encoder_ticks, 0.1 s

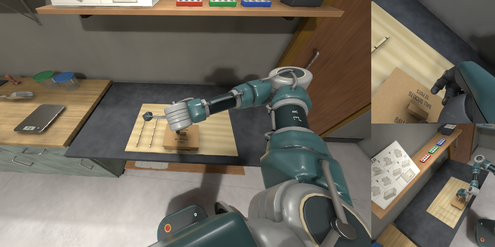R joints 89 48 -102 132 45 -94 110, 460 -125 142, 2 0 -100, 92 -40 2, 29, tips 15 15 124, 15 76 125, 6 43 71, -10 40 64, -21 39 57. Torso joints 714. Base. Head -21 52. Camera 123 -31 609, 57 -22 -79, -36 -93 0
3065,2595,888,3549,2558,980,3299,29,15,15,124,15,76,125,6,43,71,-10,40,64,-21,39,57,714,0,0,2048,1809,2639

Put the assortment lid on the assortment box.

3084,2541,926,3563,2615,919,3330,28,15,16,125,15,76,125,6,44,73,-10,40,66,-22,40,58,714,0,0,2048,1809,2639
